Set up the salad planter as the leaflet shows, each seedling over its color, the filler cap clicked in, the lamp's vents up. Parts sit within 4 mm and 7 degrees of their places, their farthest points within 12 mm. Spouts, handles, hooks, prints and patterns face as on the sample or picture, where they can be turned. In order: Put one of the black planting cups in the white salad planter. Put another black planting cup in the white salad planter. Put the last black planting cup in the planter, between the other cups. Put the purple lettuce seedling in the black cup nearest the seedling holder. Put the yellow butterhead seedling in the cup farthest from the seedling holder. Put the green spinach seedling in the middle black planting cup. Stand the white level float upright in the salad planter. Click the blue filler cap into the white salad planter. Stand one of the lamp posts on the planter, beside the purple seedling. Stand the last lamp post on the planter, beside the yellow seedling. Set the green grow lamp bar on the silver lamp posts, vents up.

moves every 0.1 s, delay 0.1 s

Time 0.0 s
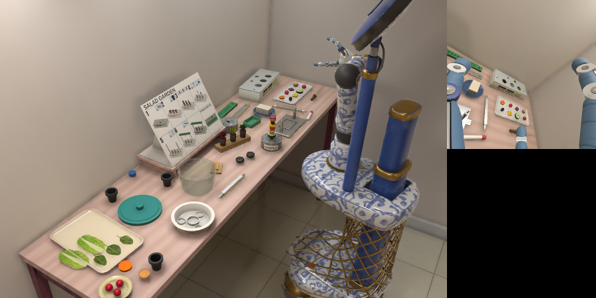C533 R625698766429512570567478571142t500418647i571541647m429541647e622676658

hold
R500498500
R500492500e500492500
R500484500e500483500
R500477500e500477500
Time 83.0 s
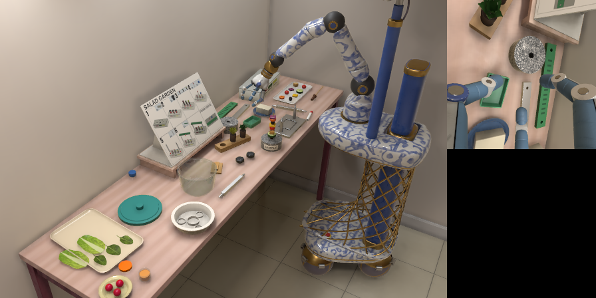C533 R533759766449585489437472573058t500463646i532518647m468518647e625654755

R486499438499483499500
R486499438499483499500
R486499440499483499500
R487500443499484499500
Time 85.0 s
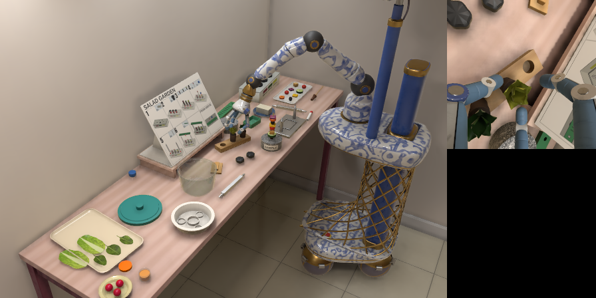C533 R511777728460587470413475543058t500463646i532518647m468518647e601674747

R496515497
R498509498
hold
hold
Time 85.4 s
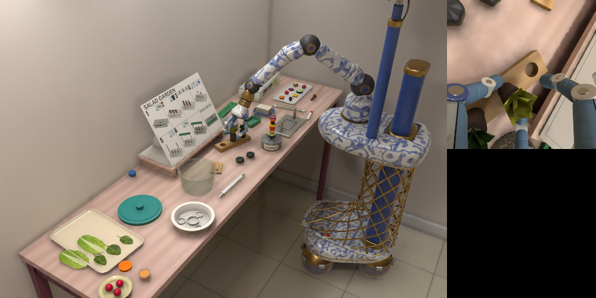C533 R510782727460587470413475543058t500463646i532518647m468518647e599677747

hold
Rt500502500i497498500m503498500
Rt500508500i492496500m508496500
Rt500512500i490494500m510494500
Rt500501500i497499499m503498499
Rt500505499i493496498m507496498
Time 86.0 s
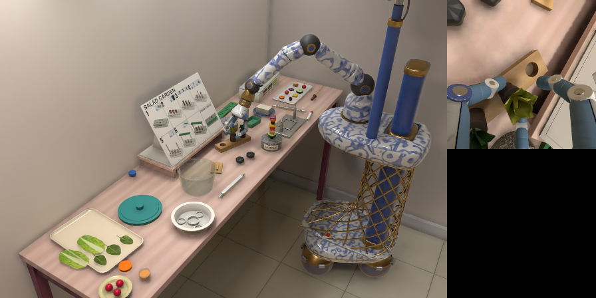C533 R510782727460587470413475543041t500472646i525514647m475514647e599677747

Rt500503500i497498500m503498500
Rt500504499i496498499m504498499
Rt500500501i500500501m500500501
Rt500501500i499499500m501499500
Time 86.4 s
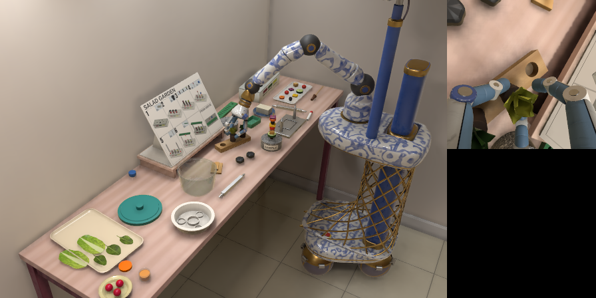C533 R510782727460587470413475543034t500473646i521512646m479513646e599677747

Rt500504499i495497498m505497498
Rt500506498i493496497m507496497
hold
Ri497498499m505496498
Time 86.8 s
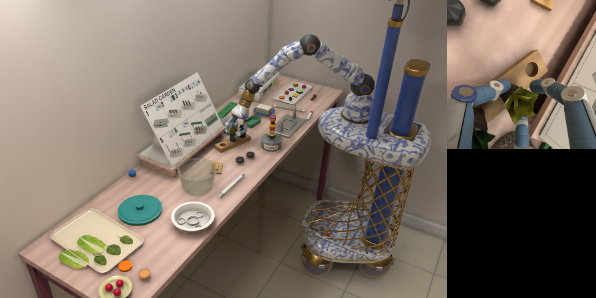C533 R510782727460587470413475543029t500475646i517510644m481513645e599677747

Rm504495499
hold
R500498500i499500500m503495499
R500488500
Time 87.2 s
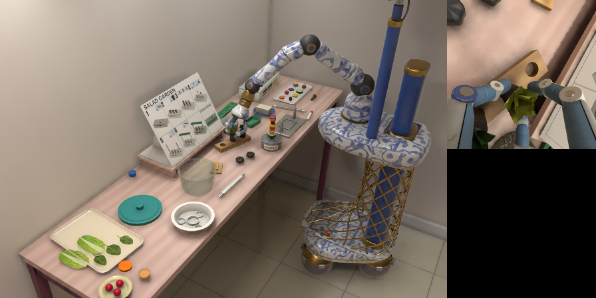C533 R510782727460587470413475543027t500475646i516509644m481512646e599677747

R499475501t500503500i501501501m502496499
R495459504500504501500m501496499
R490447508500509501500t500502500i502501501
R487440511500511501500i502501501m500497499
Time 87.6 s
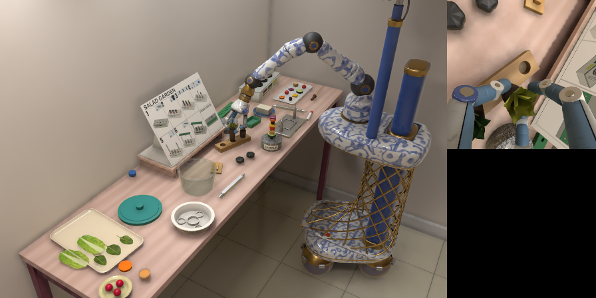C533 R509769728458586471415474547028t500475647i516510645m481512646e605670744

R486438515500513502500t500501499i503501501m500498500
R490441525501515502500i503501501m500499500
R496447536501516501500m500499500
R505462549500516501500
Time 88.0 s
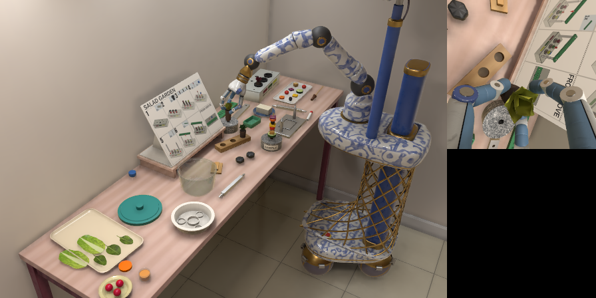C533 R504744737452585481427472562032t500474646i519511646m479512647e612663741

R512477558500515501500t500501500m501499499e516487508
R518490563500514501500t500502500i499500500m503498499
R521497563500513501500
R523500564501513500500t500503499i498499499
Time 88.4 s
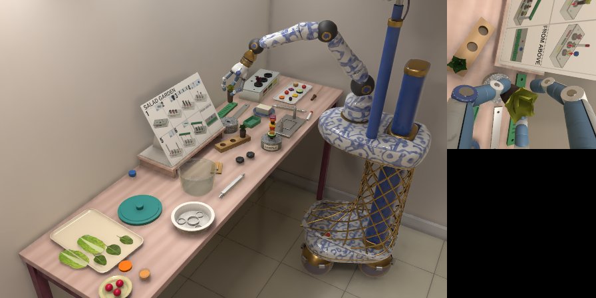C533 R509736761447584491442472576032t500474647i519511646m479512646e618658746

R523500564501513499500
R522500563500513499500t500502499i499500500
R521500563500514500500i501501501m501498500
R522500563500514500500t500501500
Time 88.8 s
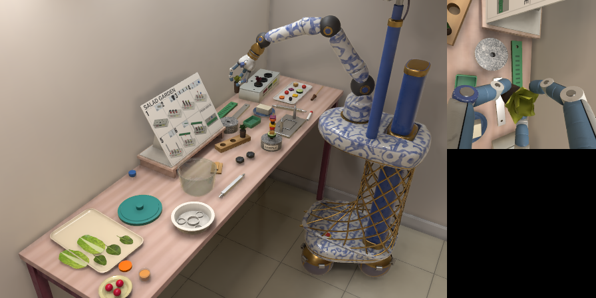C533 R519736788447585501457472586030t500475646i518510645m480513647e621657753

R522500563500513499500
R522500564500513499500m501498499
R521500564500513499500t500501500i501500500
R522500563500513499500e494508518
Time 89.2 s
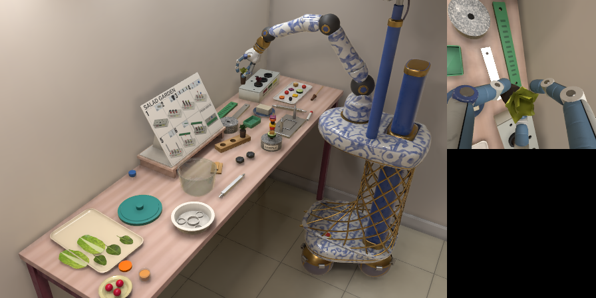C533 R528736814448585511474473593031t500474647i519511646m479512647e621658761

R522501563500513499500e492511519
R523503562500513499500
R525506562500513500500
R527510561500514500500
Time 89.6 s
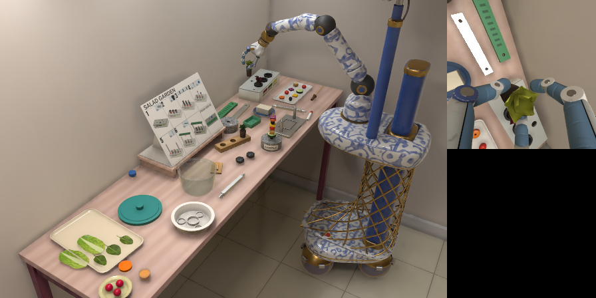C533 R537737841453586519491474596032t500474647i520511646m479512647e618663771

R529514559500514500500
R530517557500513499500
R532519556500513500500
R532521555500513500500
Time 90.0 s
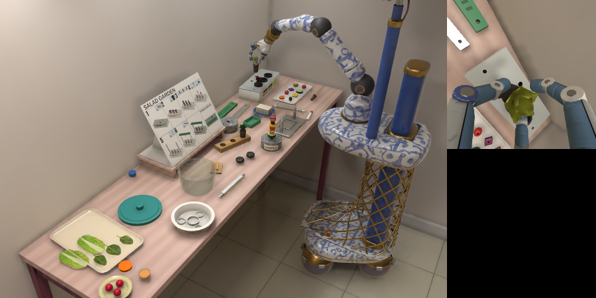C533 R550743866458586527509475596032t500474647i520511646m479512647e617670783

R532521555500513500500m500499500
R532521554500513500500
R531520552500513500500
R525516542501510500500
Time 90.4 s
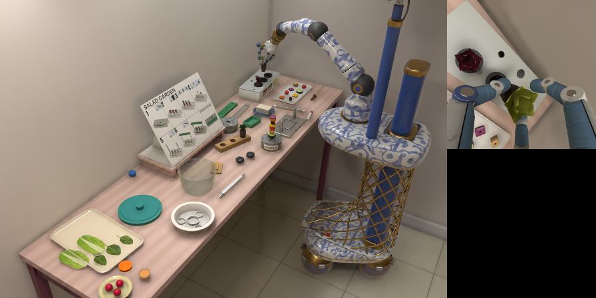C533 R563752888463587533527476593032t500474647i520511646m479513647e618681796

R517511530501507500500
R509505515501504500500
R503501505
Rm501499499
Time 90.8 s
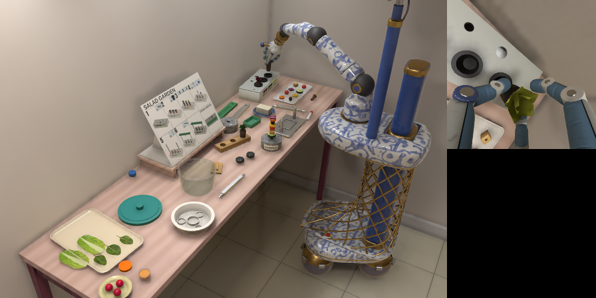C533 R570756899467587537535475590032t500474647i520511646m479513647e619686801

hold
R500501500
R499508499m501499500e495504499
R499516499
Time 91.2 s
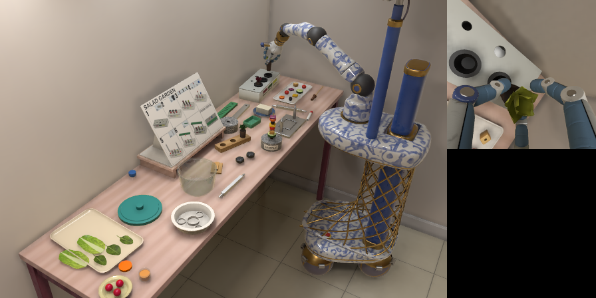C533 R570756899467587537535475590032t500474647i520511646m479513646e618687801

R499521499
R500522500
R500521499
R499520499
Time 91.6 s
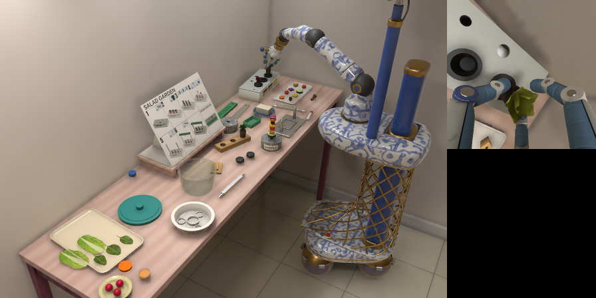C533 R569765899467587537535475590032t500474647i520511646m479513647e617690802

R500519499
R500516500
R500510500
hold
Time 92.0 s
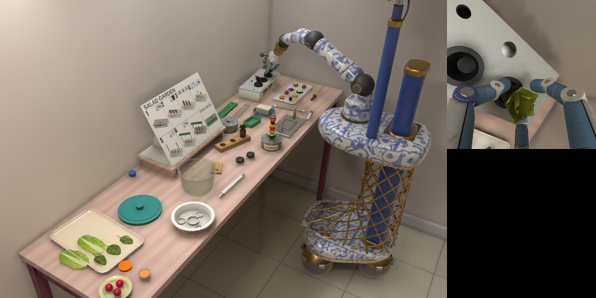C533 R569772899467587537535475590032t500474647i520511646m479513647e616692803

hold
R501499500
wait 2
Rt500501500m501500500
Rt500499500m501500500
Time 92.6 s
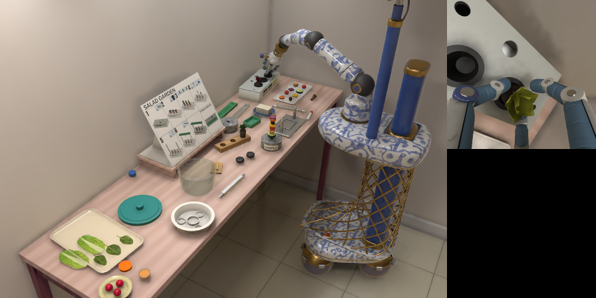C533 R569773899467587537535475590033t500474647i520511646m479513647e616692803

Ri501501500m499500500
Rt500498500i502501500m498501500
Rt500497500i503502500m497501500
Rt500496500i505503500m496502500
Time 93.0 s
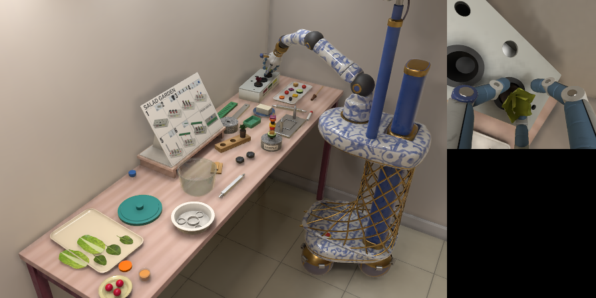C533 R569773899467587537535475590036t500472647i521512646m477514647e616692803

Rt500492499i509505500m492504499
hold
Rt500496500
Rm498501500
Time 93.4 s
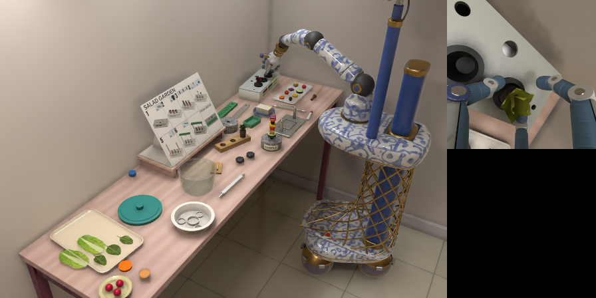C533 R569773899467587537535475590053t500465647i529517646m470517646e616692803

Ri501501500
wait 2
R502489497t500498499i502501500m498501500
R504477494
R504468488500498500500t500498500
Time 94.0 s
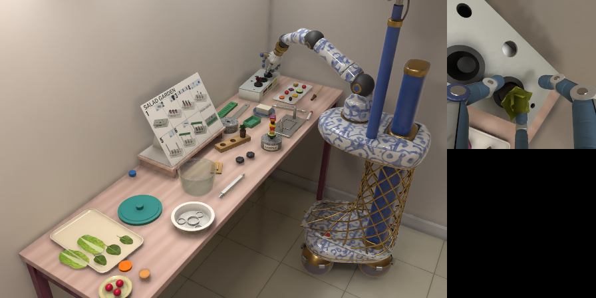C533 R570768898467587537535475590056t500464646i531518646m469518646e617689802

R502467480500495500500
R495471464500490500500
R489478449500485500500
R485488440500483500500
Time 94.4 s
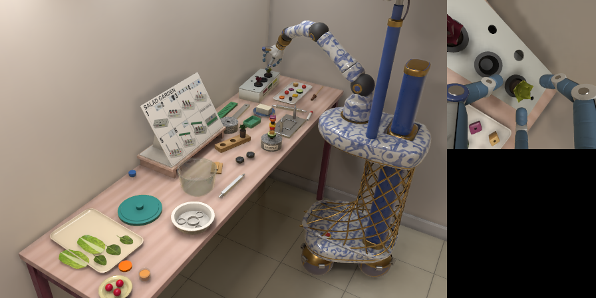C533 R568757884462586533523474594058t500463647i532518646m468519646e620675792

R484496437500482500500
R484499436500482500500
R484500436500482500500e510477474
R484500435500482500500
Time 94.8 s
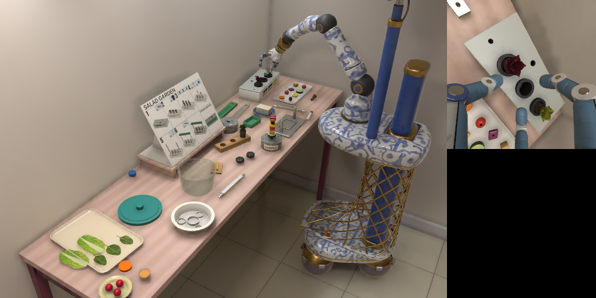C533 R562756858454586524499473596058t500463647i532518646m468519646e625663781

R483501436501482501500
R484500436501482501500
R484500436500482501500
R484500436500482501500
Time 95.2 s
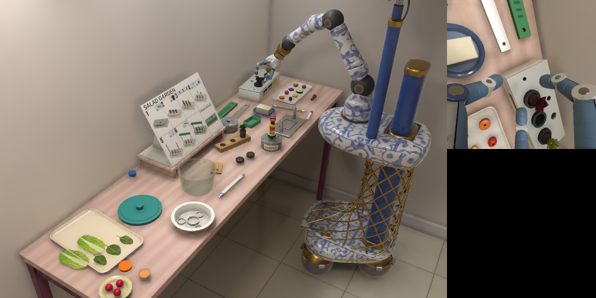C533 R555756831448584513476470592058t500463647i532518646m468519646e631656773

R484500437500482501500
R484501437500482501500
R484503437500482500500
R484505437500482500500
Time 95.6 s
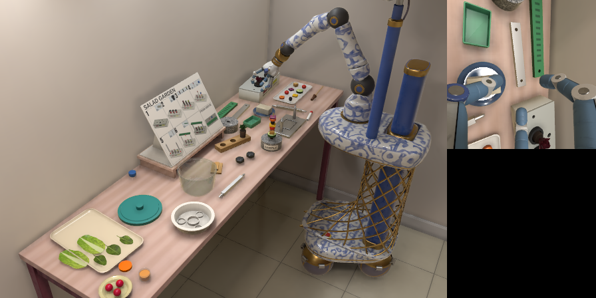C533 R548756804445584501454469583058t500463647i532518646m468519646e633652767

R484507437499482500500
R484509438499482499500
R484511439499482498500
R483513438499483498500
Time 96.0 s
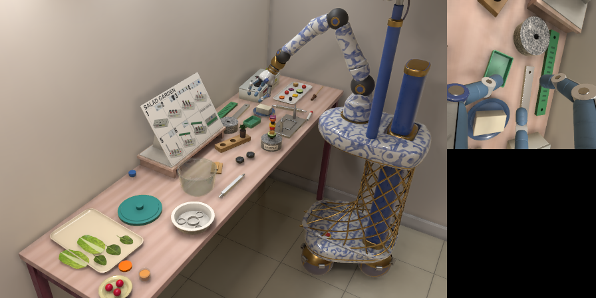C533 R541760778448585487434470568058t500463647i532518646m468519646e630653763

R483513438499483498500e480508488
R484513440499483498500e479510486
R485512443499484498500
R488510454499487498500
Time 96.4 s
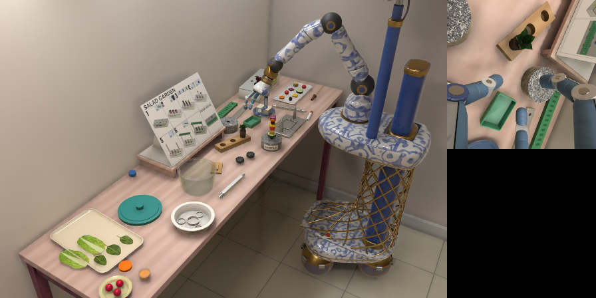C533 R535766753456586475418473551058t500463647i532518646m468519646e622657757

R491507467499490498500
R495503482
hold
hold
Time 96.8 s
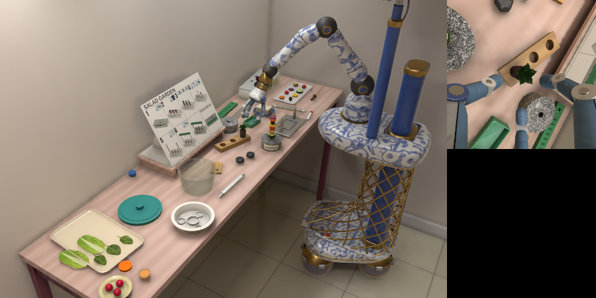C533 R532768743460587470414475544058t500463647i532518646m468519646e618659755

hold
R493504495
R485508490500499500500
R481515488
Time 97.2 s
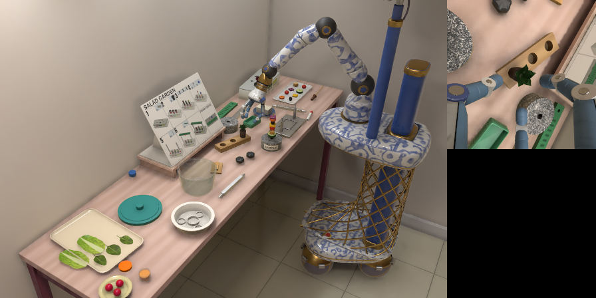C533 R530769741460587470413475543058t500463647i532518646m468519646e615661754

R483519489
R488520491
R492519494
R495518497
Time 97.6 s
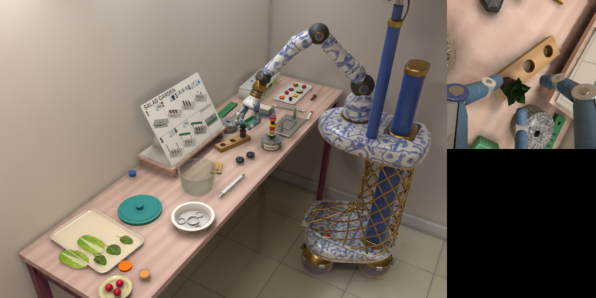C533 R524777737460587470413475543058t500463647i532518646m468519646e608667754

R497516498
R498509499
R499503499
hold
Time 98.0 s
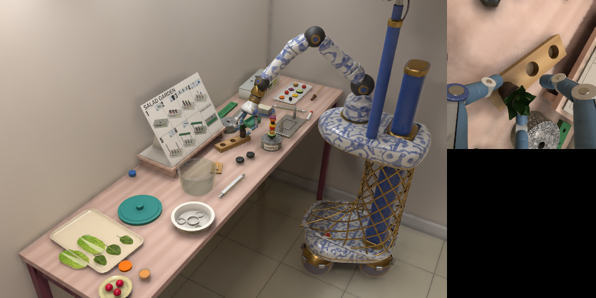C533 R523782737460587470413475543058t500463647i532518646m468519646e606670755

hold
Rt500506500i496498500m505497500
Rt500511500i491495500m509495500
Rt500512500i490494500m510494500
Rt500503499i496498499m503498499
Rt500506498i493496498m507496498
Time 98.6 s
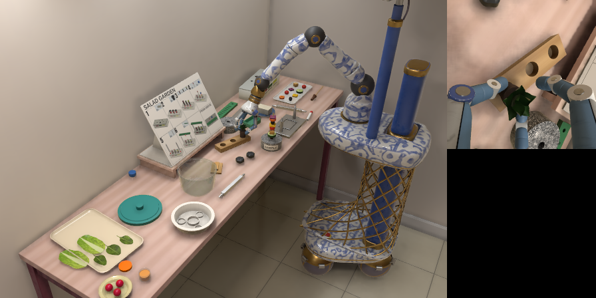C533 R523782737460587470413475543039t500473647i524514646m476514646e606670755

Rt500502500i498499500m502499500
Rt500504500i497498500m503498500
Rt500504499i496497499m505497499
Rt500504498
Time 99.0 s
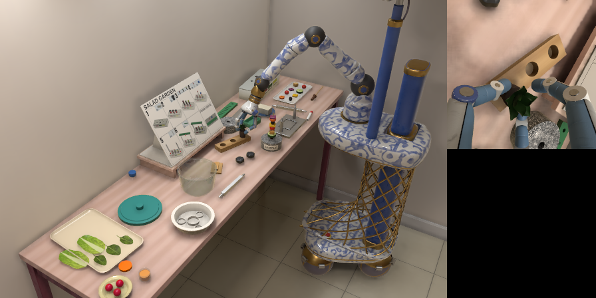C533 R523782737460587470413475543033t500475646i521512646m478513646e606670755

Rt500505498i495497498m506495497
Ri497499499m505495498
hold
Ri499500500
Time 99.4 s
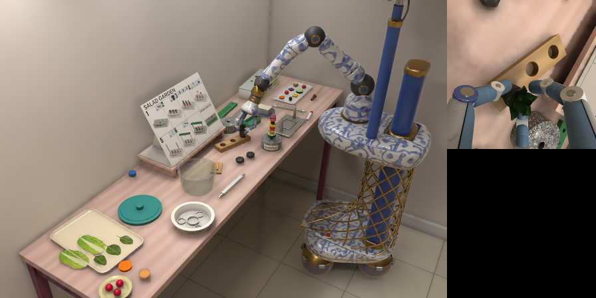C533 R523782737460587470413475543029t500476646i517510644m480513646e606670755

R500494500t500504499
R500483501m504495498
R503474510500502501500m503495498
R508469525500506502500t500503499i501500500
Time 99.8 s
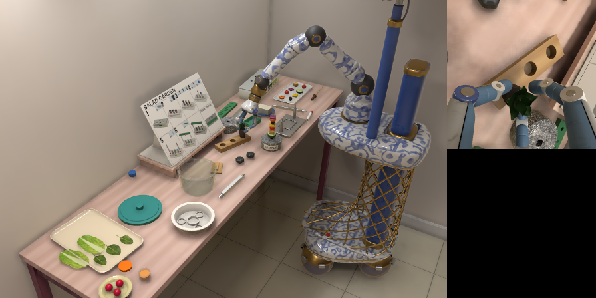C533 R523777737460587470413475543029t500476646i517510645m480513646e609667754

R511467541500510502500m502496499
R513467549500511502500t500502500i502501501
R514468551500512503500m501497500
R514468553500512503500m501497499
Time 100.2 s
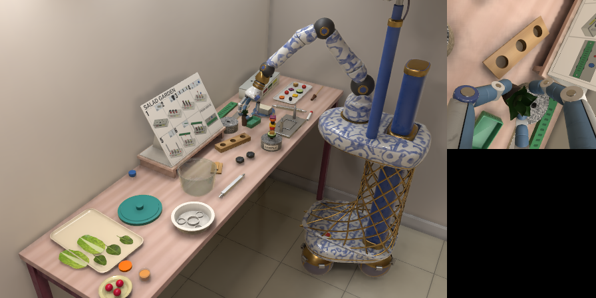C533 R527764754453585476421472555030t500476646i518510645m479513646e620658758

R514468554501513502500t500502499i501501500m501498499
R514469554501513501500t500501499i502501500
R514472554500513501500m501499500
R515477556500513501500t500501500
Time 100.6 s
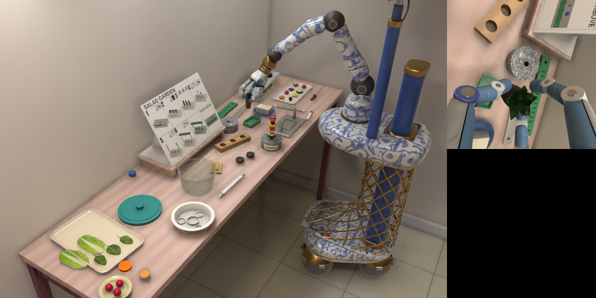C533 R533751777447583486434469568032t500476646i520511645m478513646e630653761

R515482559501513501500t500504499i498499500m504497499e509496505
R516488560501513500500t500505499i496498499m506495498e504499507
R516493560500513500500e501502511
R516497562500513500500t500503499i498499500m504496498
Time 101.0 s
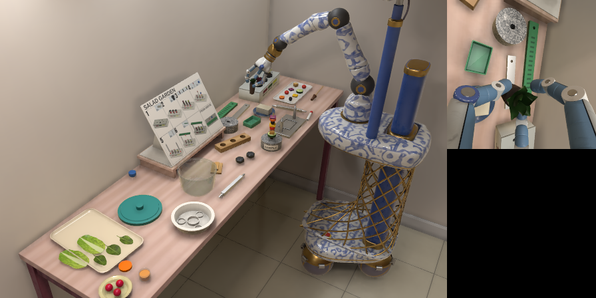C533 R540744801444583496448469579030t500476646i518510645m479513646e632652764

R516499562500513500500i501501500m502497499
R515500561500513499500t500502499i502501501
R515500561499513499500m501498500
R516500562499513499500t500501500i502501501
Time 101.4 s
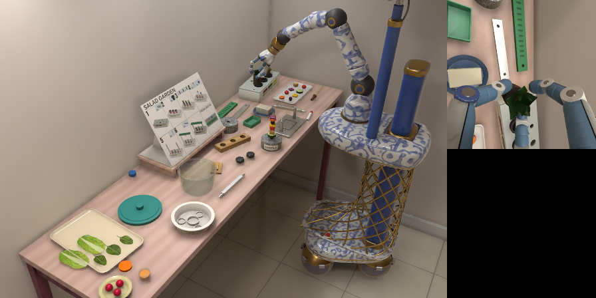C533 R546744827445583505463470588030t500476646i518511645m479513646e630656772

R516500561499513499500
R516500561500513498500m501499499
R515501561500513498500i501501500
R515502561499513499500i501501500
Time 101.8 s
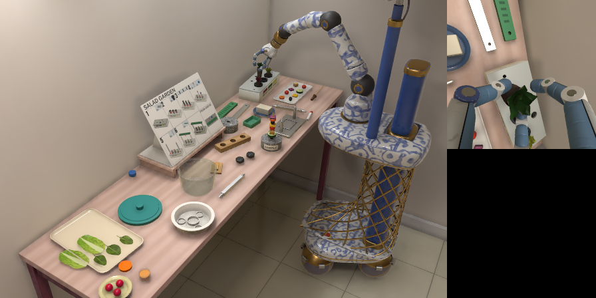C533 R553744853449585514479472594032t500476647i520511646m478513647e626663782

R515509559499513499500
R514520554499513499500
R511528542499512499500
R507528527500509499500t500501500m501499500
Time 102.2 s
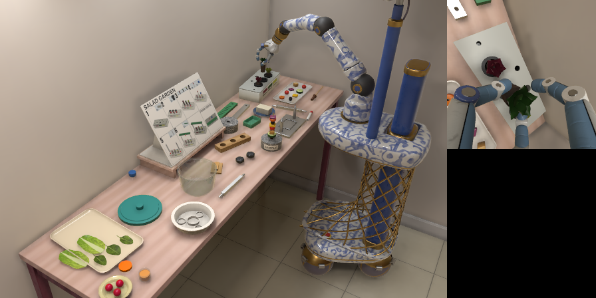C533 R559749877454586520495475597033t500476647i521512646m478513647e622675795

R504520514500506500500
hold
R500502501i501500500
Rt500501499
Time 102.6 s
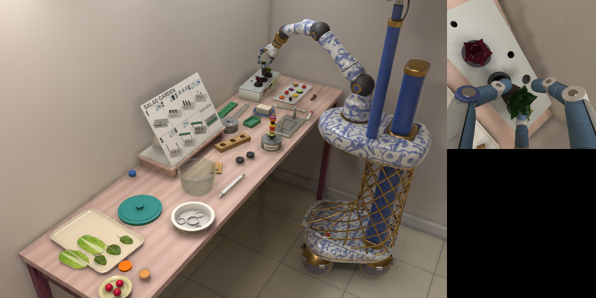C533 R561756882456587523502476597033t500476647i521512646m478514647e621679797

hold
hold
R500508499501500499500
R500517498
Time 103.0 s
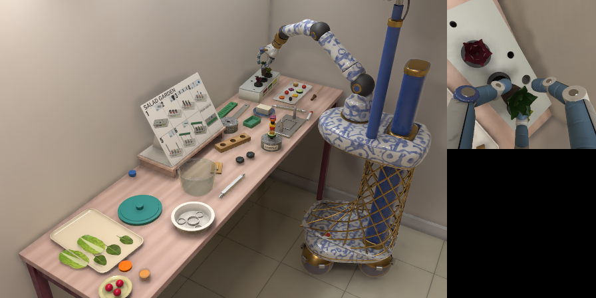C533 R560756882456587523502475597034t500476647i521512646m478514647e621679797

R500522499i499500500m502498499e494507501
R500521500
R500521499
R500520499
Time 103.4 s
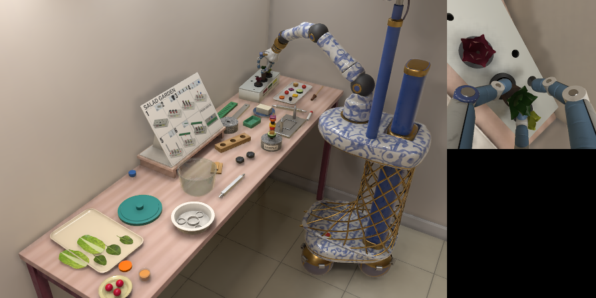C533 R560765882456587524502475597033t500476647i521512646m478513647e619682798

R500518500
R500516500
R500511500
hold
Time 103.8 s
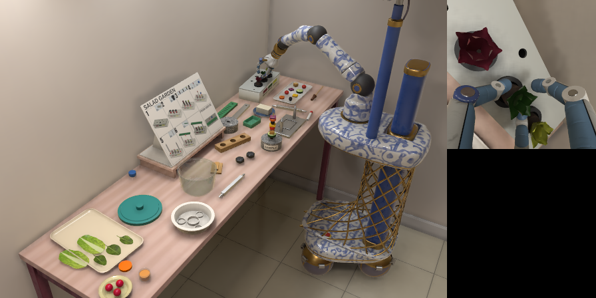C533 R560773882456587524502475597033t500476647i521512646m478513647e618684800

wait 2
Rt500501500m501499500
Rt500499500m501500500
Ri501501500m499501500
Rt500498500i502501500m498501500
